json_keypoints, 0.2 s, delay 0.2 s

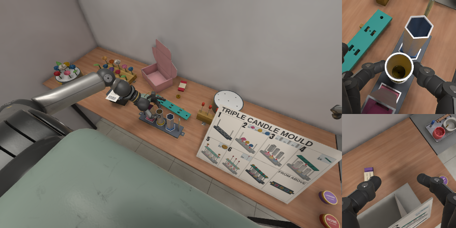R 602 -377 1133, 48 -33 -81, -49 -87 6, 52, tips 0 -36 145, 23 103 129, 0 34 146, -23 103 129. L 464 302 904, 28 -60 -75, -92 -38 -4, 32, tips 0 26 144, 23 -78 145, 0 -24 145, -23 -78 145. Base. Head 29 56. Camera 116 34 1534, 49 27 -83, 48 -88 0
{"right": {"points": [543.8, -337.5, 1230.0, 619.8, -346.0, 1130.6, 584.0, -408.7, 1135.0], "thumb": [0.0, -35.8, 145.0], "index": [23.0, 102.5, 129.3], "middle": [0.0, 34.3, 146.3], "ring": [-23.0, 102.6, 129.3]}, "left": {"points": [430.2, 373.9, 994.0, 439.9, 291.7, 903.3, 487.6, 311.4, 905.2], "thumb": [0.0, 25.8, 144.0], "index": [23.0, -77.6, 144.7], "middle": [0.0, -23.6, 145.4], "ring": [-23.0, -77.6, 144.7]}, "base": [0.0, 0.0, 0.000], "head": [0.501, 0.980]}

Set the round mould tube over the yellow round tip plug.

{"right": {"points": [543.4, -337.4, 1230.3, 619.6, -345.7, 1131.0, 583.5, -408.9, 1135.4], "thumb": [0.0, -35.7, 145.1], "index": [23.0, 101.7, 129.4], "middle": [0.0, 34.4, 146.2], "ring": [-23.0, 101.7, 129.4]}, "left": {"points": [429.6, 373.9, 991.8, 438.8, 291.8, 900.9, 487.5, 312.0, 902.8], "thumb": [0.0, 26.8, 144.0], "index": [23.0, -77.2, 144.9], "middle": [0.0, -25.0, 145.9], "ring": [-23.0, -77.2, 144.9]}, "head": [0.500, 0.980]}
